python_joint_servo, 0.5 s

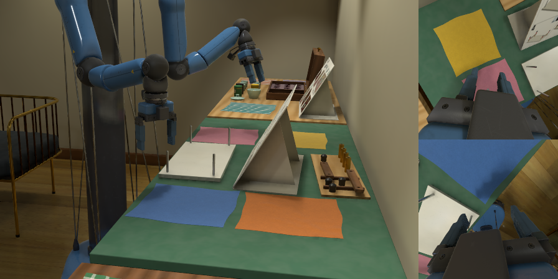R joints -9 16 89 0 -105 9, 527 -143 940, 0 0 -100, 0 -100 0, 94. L joints 76 -4 129 26 -114 -56, 247 510 1045, 42 5 -91, 12 -99 0, 44. Torso joints 791. Base. Camera 1769 -901 1338, -77 59 -26, 61 80 2
right.servo_j([-0.163, 0.283, 1.548, 0.000, -1.832, 0.163])
right.gripper.move(0.094)
left.servo_j([1.318, -0.064, 2.259, 0.446, -1.987, -0.973])
left.gripper.move(0.044)
torso.move(0.791)
base.move(0.000, 0.000, 0.000)

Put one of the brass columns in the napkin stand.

right.servo_j([-0.161, 0.285, 1.544, 0.001, -1.830, 0.162])
left.servo_j([1.315, -0.065, 2.261, 0.444, -1.986, -0.971])
base.move(-0.034, 0.099, -0.260)
